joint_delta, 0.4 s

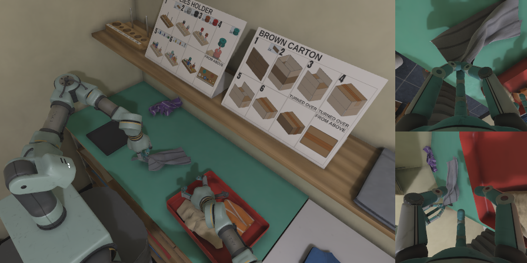R joints 79 53 -94 122 -122 31 40, 490 -61 120, 36 76 -54, -70 -16 -70, 59, tips 0 -38 147, 32 19 147, -32 18 147. L joints 111 47 -112 126 -118 89 38, 435 210 127, 16 0 -99, 96 -25 16, 0, tips 0 6 148, 6 -2 148, -8 -6 148. Torso joints 294. Base. Camera 47 -437 1043, 53 46 -71, 70 -71 6

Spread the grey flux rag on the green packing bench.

R500500500500500500500501t500500500i500500500m500500500 L494484510496507510538542t500472480i466519468m536523468 B500500500
